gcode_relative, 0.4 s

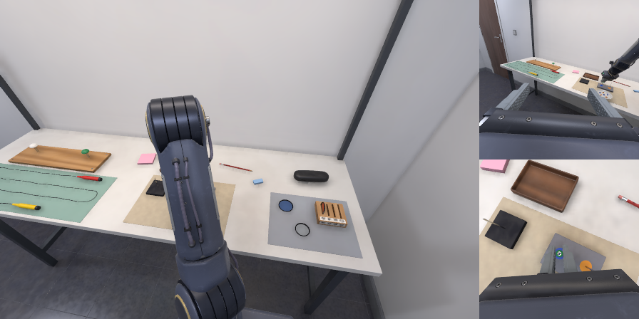R 281 -628 862, 26 -45 -86, -87 -49 -1, 13. L 383 31 1104, 47 -87 -13, -88 -47 -1, 110. Camera -15 -84 1509, 12 -74 -66, -99 -16 0

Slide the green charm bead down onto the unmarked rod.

T1 G91 G1 X23.8 Y1.3 Z57.3 A0.0 B0.3 C1.3 S6.8
T2 G91 G1 X-0.3 Y0.4 Z0.1
